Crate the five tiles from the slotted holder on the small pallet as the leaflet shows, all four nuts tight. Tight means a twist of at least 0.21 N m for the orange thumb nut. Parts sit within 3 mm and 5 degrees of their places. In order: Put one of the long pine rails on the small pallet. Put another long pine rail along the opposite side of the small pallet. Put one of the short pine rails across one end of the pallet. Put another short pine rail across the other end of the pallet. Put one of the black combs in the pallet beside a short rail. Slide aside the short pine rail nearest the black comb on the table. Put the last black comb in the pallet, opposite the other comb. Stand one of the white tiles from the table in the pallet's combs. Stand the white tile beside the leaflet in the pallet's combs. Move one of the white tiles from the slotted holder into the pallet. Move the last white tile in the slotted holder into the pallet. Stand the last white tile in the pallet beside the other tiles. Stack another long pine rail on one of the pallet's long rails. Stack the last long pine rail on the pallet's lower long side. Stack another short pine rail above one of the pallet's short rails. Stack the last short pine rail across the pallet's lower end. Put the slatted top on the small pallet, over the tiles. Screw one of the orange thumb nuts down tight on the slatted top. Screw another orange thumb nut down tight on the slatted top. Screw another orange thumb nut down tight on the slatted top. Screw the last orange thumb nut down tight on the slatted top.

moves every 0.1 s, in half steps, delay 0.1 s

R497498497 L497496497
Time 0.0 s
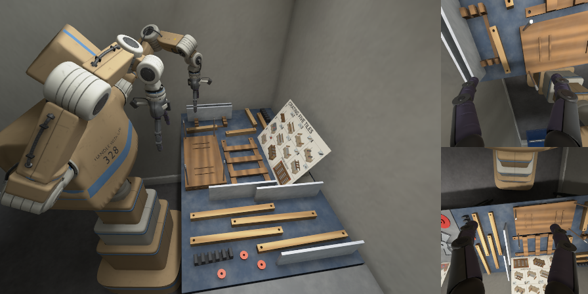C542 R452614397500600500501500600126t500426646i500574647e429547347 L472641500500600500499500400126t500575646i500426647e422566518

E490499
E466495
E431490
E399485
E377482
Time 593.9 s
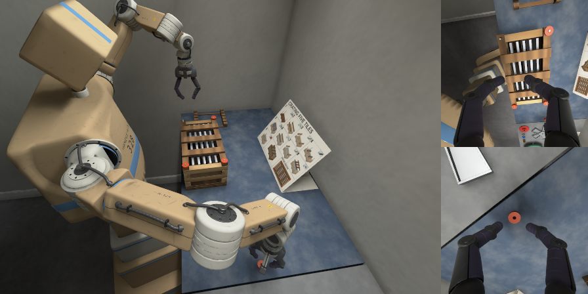C542 R542686314500600500414500550040t500471646i500528647e500588293 L466614467500600500600500505034t500526646i500475646e413536486

hold
hold
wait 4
R495516503
R497536504
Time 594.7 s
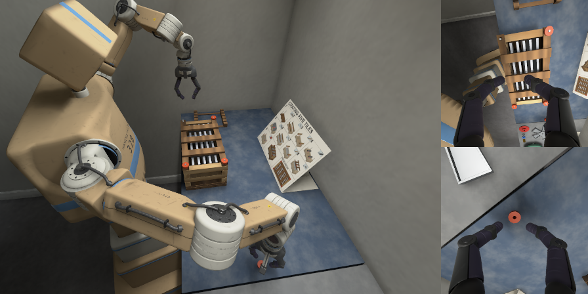C542 R542687314500600500414500550040t500471646i500528647e500589293 L466614467500600500600500505034t500526646i500475646e413536486

R498546502
R498542502
R496532501
R496520499
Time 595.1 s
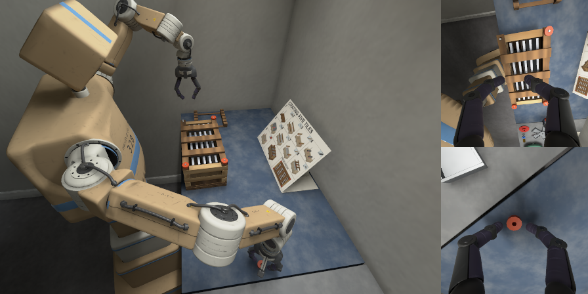C542 R542696314499600500414499550040t500471646i500528647e500595296 L466614467500600500600500505034t500526646i500475646e413536486

hold
R498500502
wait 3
Rt500511500i500489500
Rt500503499i500495499
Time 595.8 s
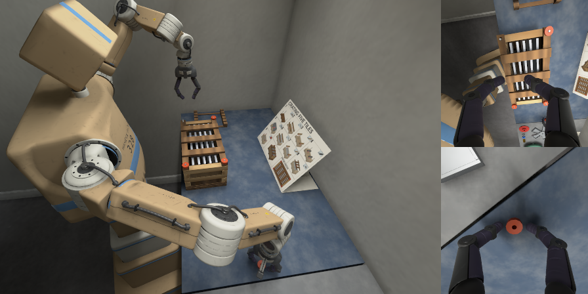C542 R542698314500600500414500550040t500471646i500528647e500596296 L466614467500600500600500505034t500526646i500475646e413536486

Rt500503500i500496500
Rt500505500i500495500
Rt500504500i500496500
Rt500505500i500495500
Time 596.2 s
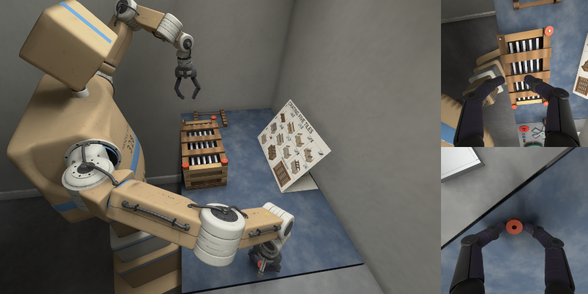C542 R542698314500600500414500550025t500479646i500521647e500596296 L466614467500600500600500505034t500526646i500475646e413536486

Rt500502499i500495498
Rt500507497i500489496
Rt500511496i500484494
hold
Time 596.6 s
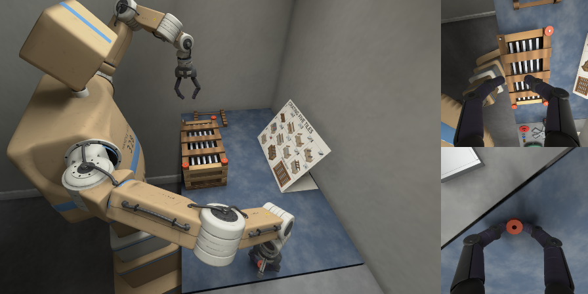C542 R542698314500600500414500550023t500480646i500519646e500596296 L466614467500600500600500505034t500526646i500475646e413536486

hold
R496486501i500484494
R496474501
R498458502
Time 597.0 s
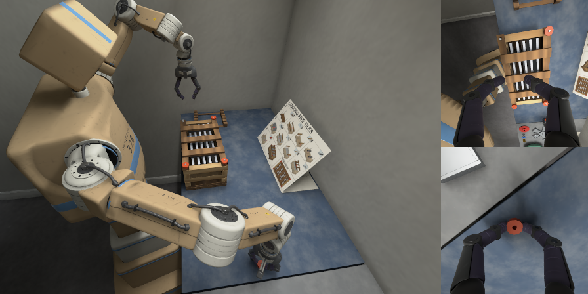C542 R542696314500600500414500550022t500480646i500519646e500594295 L466614467500600500600500505034t500526646i500475646e413536486

R498444502
R498428502
R496418501
R496412499
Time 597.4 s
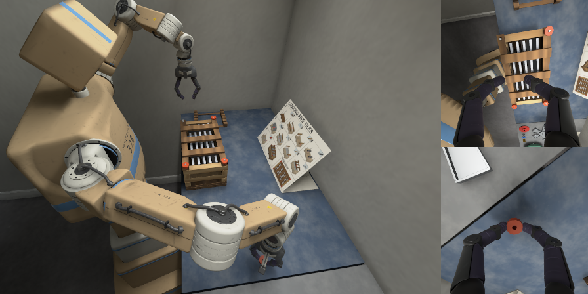C542 R542683314500600501414500550022t500480646i500519646e499587292 L466614467500600500600500505034t500526646i500475646e413536486

R496414499
R498414502
R498412502
R496414501e496450509
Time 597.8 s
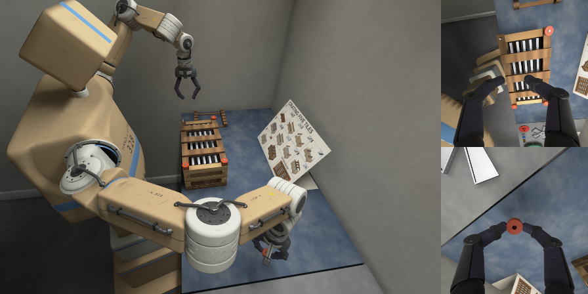C542 R542665314500600501414500550022t500480646i500519646e497578289 L466614467500600500600500505034t500526646i500475646e413536486

R496418501e495442515
R496428501
R496446501
R496470501
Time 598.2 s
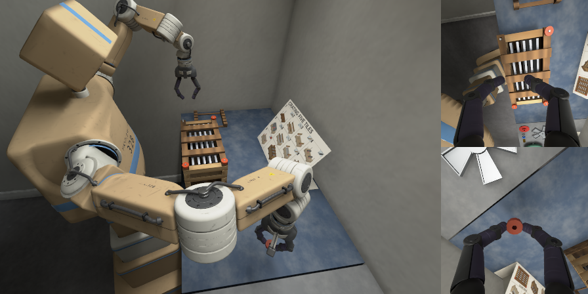C542 R542651314500600501414500551022t500480646i500519646e495569290 L466614467500600500600500505034t500526646i500475646e413536485

hold
R498496502
hold
hold
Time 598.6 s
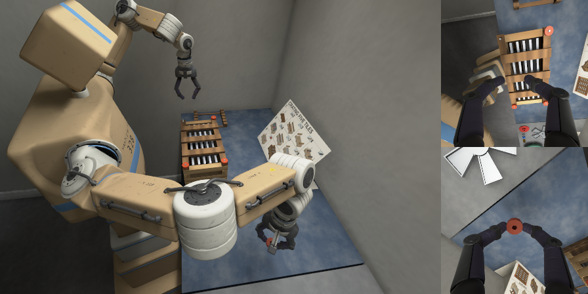C542 R542650314500600501414500551022t500480646i500519646e496569290 L466614467500600500600500505034t500526646i500475646e413536485

hold
B500502503
B500508513
B501517528
B501527543
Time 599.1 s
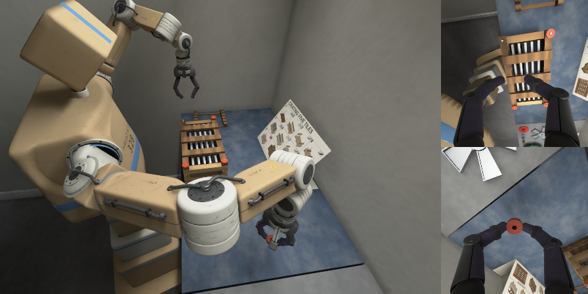C542 R544651322500600501412499547022t500480646i500519646e498568297 L462614472500600500600500509034t500526646i500475646e408536489

B501535555
B500542566
B500546574
B500548578
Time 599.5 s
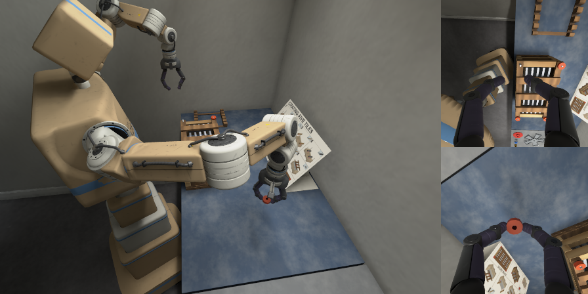C542 R545650364500600500405500531022t500480646i500519646e505568330 L438614497500600500596500527034t500526646i500475646e382536504

B500549578
B500546572
B500542566
B500535556
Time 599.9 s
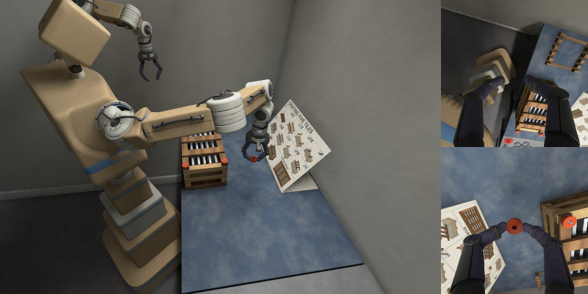C542 R537650412500600500401500510022t500480646i500519646e505569370 L405614520500600500589500546034t500526646i500475646e349536514

B500527544
B500519531
B500509514
hold
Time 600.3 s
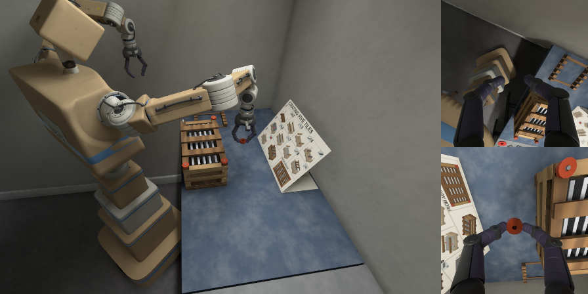C542 R530650432500600500400500501022t500480646i500519646e502569388 L389614528500600500584500554034t500526646i500475646e334536517

hold
hold
hold
hold
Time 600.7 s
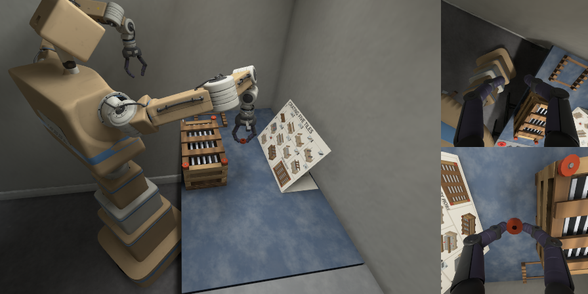C542 R531651432499600500400499501022t500480646i500519646e502569388 L389614527500600500584500554034t500526646i500475646e334536517

R475496513500478500500
R456496525500450500500
R430496543500418500500
R412496558500396500500
